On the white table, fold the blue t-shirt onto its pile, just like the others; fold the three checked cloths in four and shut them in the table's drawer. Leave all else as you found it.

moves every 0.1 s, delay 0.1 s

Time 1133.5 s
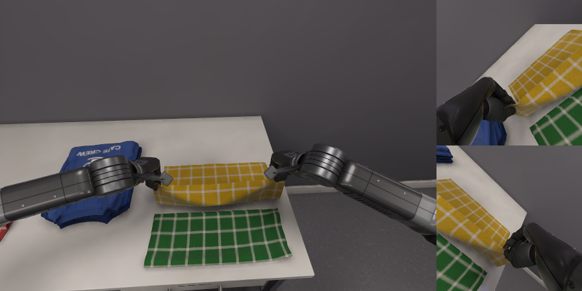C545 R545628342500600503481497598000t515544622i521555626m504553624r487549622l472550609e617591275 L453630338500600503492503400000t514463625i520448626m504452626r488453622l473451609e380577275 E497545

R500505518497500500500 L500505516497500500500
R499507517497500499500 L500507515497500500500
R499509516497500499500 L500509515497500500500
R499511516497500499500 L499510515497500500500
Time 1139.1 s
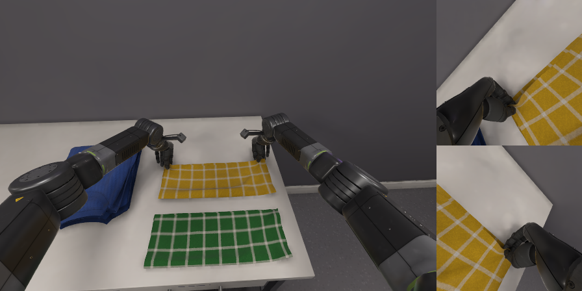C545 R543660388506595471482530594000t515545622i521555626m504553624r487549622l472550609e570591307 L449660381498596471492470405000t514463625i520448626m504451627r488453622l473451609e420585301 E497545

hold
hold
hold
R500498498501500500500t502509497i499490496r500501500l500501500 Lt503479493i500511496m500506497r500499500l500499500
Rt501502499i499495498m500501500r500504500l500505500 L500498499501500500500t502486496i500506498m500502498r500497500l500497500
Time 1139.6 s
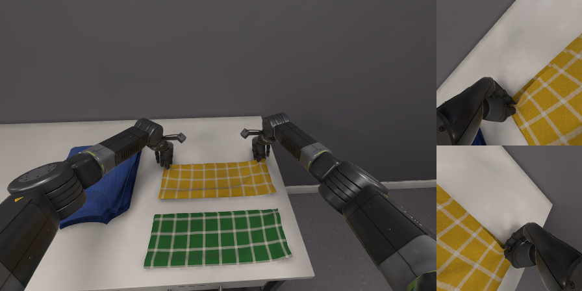C545 R543660388506595471482530594000t515545622i521555626m504553624r487549622l472550609e570591307 L449660381497596470492470405000t514463625i520448626m504451627r488453622l473451609e419585301 E497545

R500498498501500500500t500492502i500503499m500506501r500511500l500509500 Lt501498498i501494500m500493498r500493500l501493500
R500498499501500501500t500491502m500504501r500507500l500506500 L500498498502500500500t501496499i500499500m500497499r500495500l500495500
R500498499t501486502i500508500m500508501r500508500l500510500 L499498499t501503499i500492500m500493499r500493500l499492500
R500498499501500500500t500494501i500504500m500503500r500503500l500505500 L499498499t501502500i500497499m500496500r500496500l499496500
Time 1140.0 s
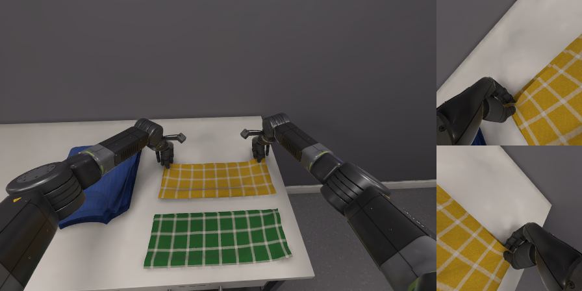C545 R543659388506596472482528594003t515539624i521557625m504558625r487557622l472558609e572592306 L450659381498596472492472404000t515461624i521445626m504447625r488448622l473446609e418585301 E497545

R500497499502500500500t500493500i500507500m500507500r500508500l500507500 L501497499501500500500t501508500i500493499m500492500r500492500l500493500
Rt500499500i500502500m500502500r500504500l500503500 Lt500503500i500499499m500498500r500497500l500497500
Rt500494500i500506500m500507500r500508500l500507500 L500498499501500500500t500507500i500495500m500494500r500493500l500493500
R499497499501500500500t500498500i500502500m500502500r500502500l501503500 L500498499501500500500t500502500i500498500m500498500r500497500l500497500
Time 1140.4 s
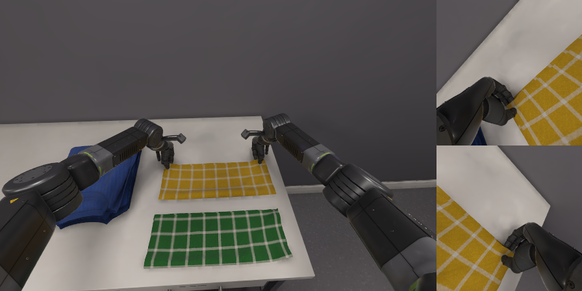C545 R543659388505596474481527595019t515530624i521564625m504564625r487564622l472565609e573592306 L449659381497596473492473404011t515466624i521440625m504440625r488440622l472439609e417585301 E497545

Rt500493500i500507500m500507500r500506500l501507500 L500498499t500507500i500493500m500493500r500492500l500492500
R500497499501500500500t500498500i500502500m500502500r500502500l500502500 L500497499502500500500t500502500i500498500m500498500r500498500l500498500
R500498499501500501500t500493500i500506500m500506500r500507500l500507500 Lt500507500i500493500m500493500r500493500l500493500
R500498499502500501500i500505500 Lt500509500i500491500m500491500r500491500l500491500
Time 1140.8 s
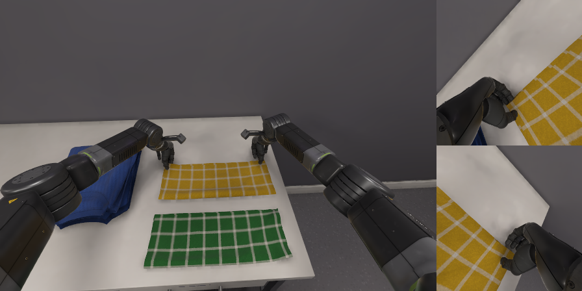C545 R543659388505597475482526595030t515525624i521570625m504570625r487570622l473572610e573593305 L450659381497597475492475404022t515472624i521435625m504434625r487434622l472432609e417585300 E497545

Rm500504500
Rt500498500
hold
hold
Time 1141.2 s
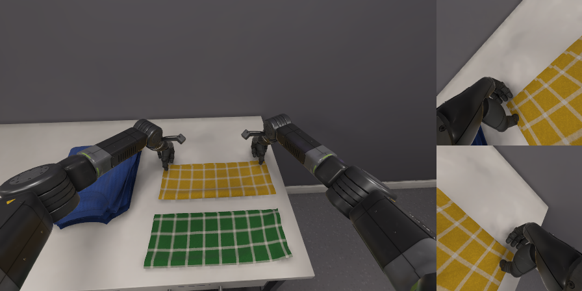C545 R543658389504597476481524595040t515520624i521575625m504574625r487575622l473577610e574593305 L449659381497597475492475403040t515480624i521426625m504426625r487425622l472423609e416585300 E497545

hold
R503495499502500500500 L497495499503500499500
R507491500504500500500e513498498 L494491500505500499500e487495497
R510489500505500501500 L491489499505500500500
R509488500505500501500 L492488499505500500500
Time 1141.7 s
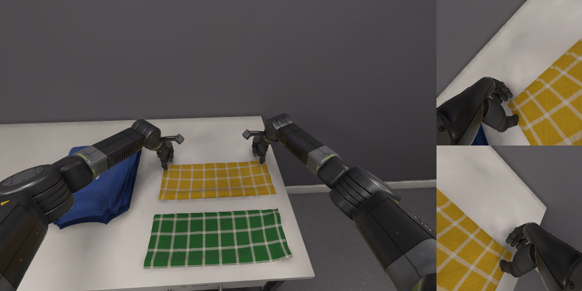C545 R544657389505598479481522596040t515520624i521575625m504574625r487575622l473577610e577593304 L448657381498598479492478403040t515480624i521426625m504426625r487425622l472423609e413584299 E497545

R509487499505500501500 L491488498505500499500
R510485497506500501500 L490485497506500499500
R512481494509500502500 L490482493509501499500
R514477491512499503500 L490477490513501499500
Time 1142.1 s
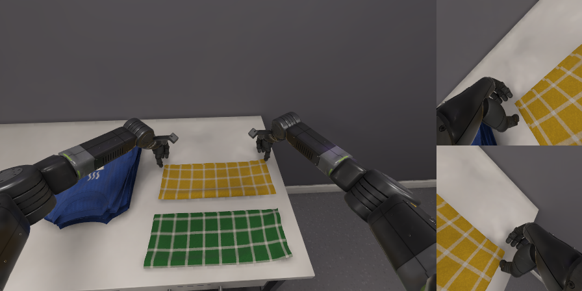C545 R548652389503599486481514597040t515520624i521575625m504574625r487575622l473577610e585593301 L445652381499599486491486401040t515480624i521426625m504426625r487425622l472423609e406582296 E497545

R515474488514498504500 L489474486514501498500
R515472487514498503500 L489472486514502498500
R515472488514498503500 L488473486514502499500
R513475489513498503500 L489475487513502499500
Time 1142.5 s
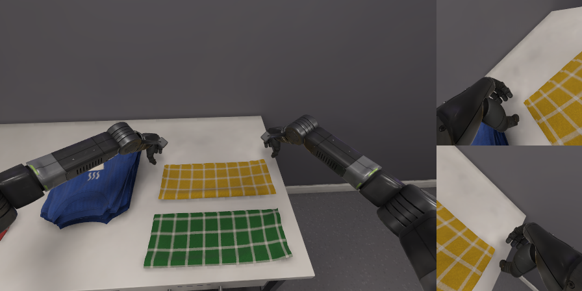C545 R553642386499600505479495598040t515520624i521575625m504574625r487575622l473577610e599594292 L440642378501600505489505401040t515480624i521426625m504426625r487425622l472423609e392580288 E497545

R509484492508499502500 L493484491508501499500
L498493496503500499500
hold
hold
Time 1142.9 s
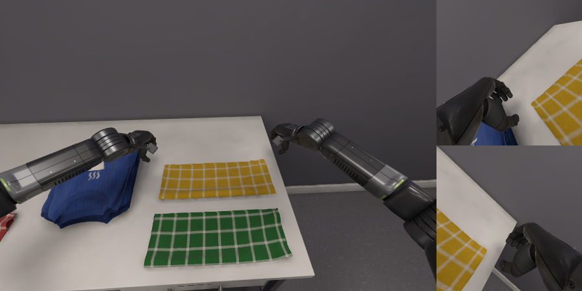C545 R557635384497598517478482596040t515520624i521575625m504574625r487575622l473577610e607594286 L437636375502598517488517402040t515480624i521426625m504426625r487425622l472423609e386580281 E497545

hold
hold
hold
R500498499 B495500500
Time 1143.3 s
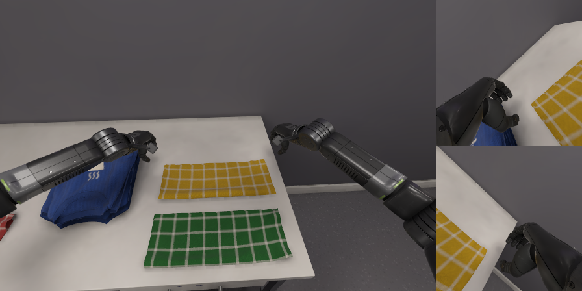C545 R557636384497599517478483596040t515520624i521575625m504574625r487575622l473577610e607594286 L438636375502599517488517402040t515480624i521426625m504426625r487425622l472423609e386580281 E497545

B485499500
B473498500
B463497500
B454497500
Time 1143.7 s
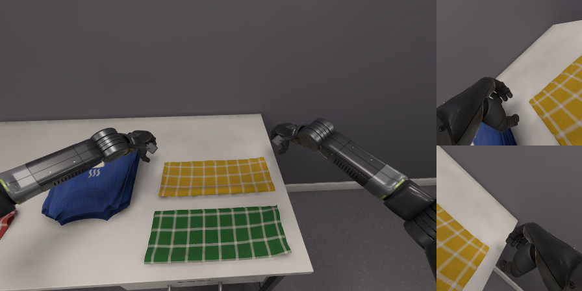C545 R557636383497599516478483596040t515520624i521575625m504574625r487575622l473577610e607593283 L438636374502599517488517402040t515480624i521426625m504426625r487425622l472423609e386580278 E497545

B445496500
B438496501
B434495501
B432495501
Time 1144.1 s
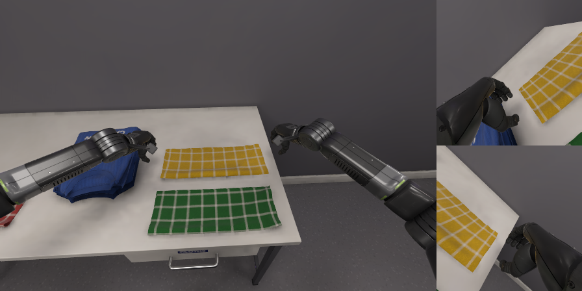C545 R557635383497599517478483596040t515520624i521575625m504574625r487575622l473577610e607593285 L438636374502599517488517402040t515480624i521426625m504426625r487425622l472423609e385580280 E497545

B430495500
B430496500
B431496500
B436496501
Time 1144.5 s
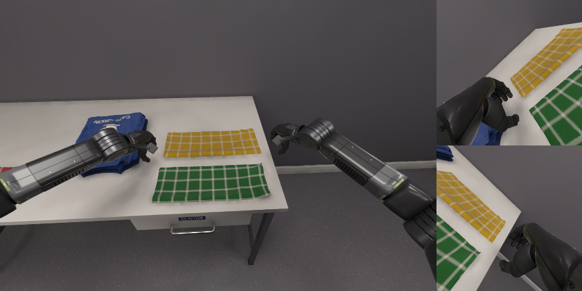C545 R557635384497599517478483596040t515520624i521575625m504574625r487575622l473577610e607594286 L437636375502599517488517402040t515480624i521426625m504426625r487425622l472423609e385580281 E497545

R500499499 B443496501
B450496500
B459497500
B470498500
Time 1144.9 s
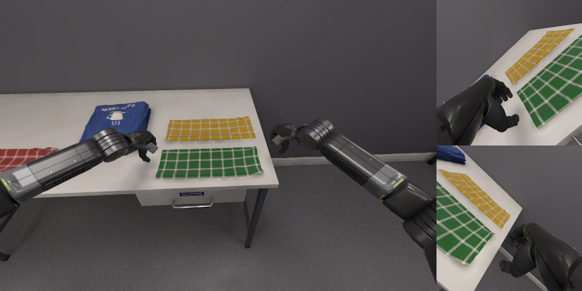C545 R557635385497598517478483596040t515520624i521575625m504574625r487575622l473577610e607594288 L438636376502598517488517402040t515480624i521426625m504426625r487425622l472423609e386580282 E497545

B480499500
B491499500
hold
hold
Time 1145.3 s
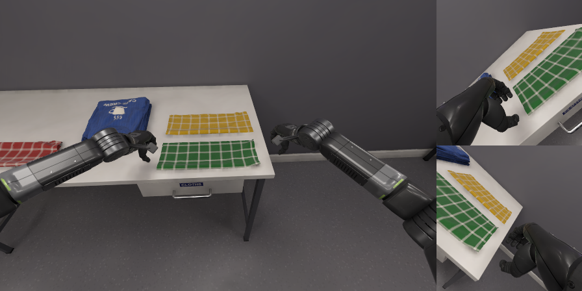C545 R557635385497598517478482596040t515520624i521575625m504574625r487575622l473577610e607594288 L438635376502598517488518402040t515480624i521426625m504426625r487425622l472423609e386580283 E497545

hold
hold
hold
hold
